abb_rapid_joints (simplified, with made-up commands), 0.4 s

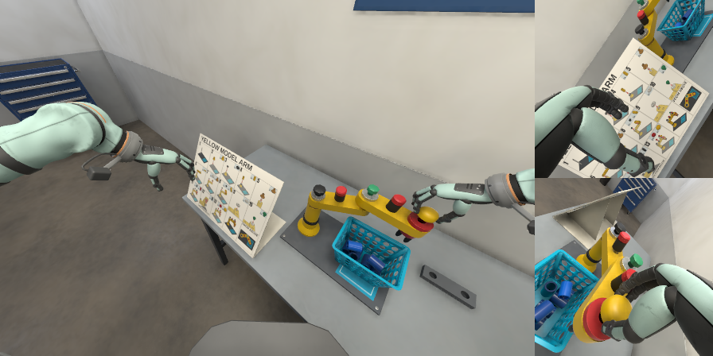R joints 42 117 -52 118 147 -44 -34, 375 -384 267, 0 2 -100, 70 71 1, 32, tips 13 16 104, 21 60 105, 5 62 105. L joints 55 86 -38 118 123 -72 9, 431 247 307, 0 1 -100, -57 82 0, 64, tips 13 -1 104, 20 -78 106, 5 -78 106. Torso joints 300. Base. Head 2 40. Camera 114 2 632, 72 2 -70, 3 -100 0
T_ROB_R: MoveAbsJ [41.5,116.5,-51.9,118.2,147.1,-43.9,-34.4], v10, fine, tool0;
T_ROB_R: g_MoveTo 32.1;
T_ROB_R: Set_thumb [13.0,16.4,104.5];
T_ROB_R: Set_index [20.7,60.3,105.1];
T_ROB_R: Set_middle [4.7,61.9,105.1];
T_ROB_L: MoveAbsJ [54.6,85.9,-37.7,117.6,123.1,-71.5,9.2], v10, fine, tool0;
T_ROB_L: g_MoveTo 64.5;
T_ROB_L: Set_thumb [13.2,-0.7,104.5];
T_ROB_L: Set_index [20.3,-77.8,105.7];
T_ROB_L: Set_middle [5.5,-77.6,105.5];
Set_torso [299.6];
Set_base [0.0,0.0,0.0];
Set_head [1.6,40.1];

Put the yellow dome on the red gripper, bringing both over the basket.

T_ROB_R: MoveAbsJ [40.8,115.7,-53.2,117.8,147.1,-42.4,-36.6], v30, fine, tool0;
T_ROB_R: g_MoveTo 17.0;
T_ROB_R: Set_thumb [15.1,42.2,96.5];
T_ROB_R: Set_index [18.9,48.3,102.1];
T_ROB_R: Set_middle [4.6,49.0,101.1];
T_ROB_L: MoveAbsJ [54.6,85.8,-37.7,117.5,123.1,-71.6,9.2], v10, fine, tool0;
T_ROB_L: g_MoveTo 64.6;
T_ROB_L: Set_thumb [13.2,-0.2,104.5];
T_ROB_L: Set_index [20.3,-78.1,105.7];
T_ROB_L: Set_middle [5.5,-78.2,105.4];
Set_base [0.0,-0.1,0.0];
